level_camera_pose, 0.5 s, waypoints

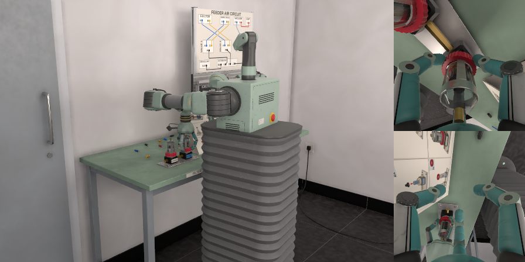R 107 458 2100, 0 100 0, 40 0 -92, 53, tips 0 -34 147, 30 17 147, -30 17 146. L -61 568 1971, 0 100 0, -62 0 78, 51, tips 0 33 146, 30 -17 146, -29 -16 146. Base. Camera 632, 0 23 97, 100 0 0
R527615775500600500540500408053t500500500i500500500m500500500 L485642743500600500438500578051t500500500i500500500m500500500 B500500500

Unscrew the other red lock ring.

R527614775500600500540500408053m499500501 L485642743500600500411500454036t500476490i471516485m530516485
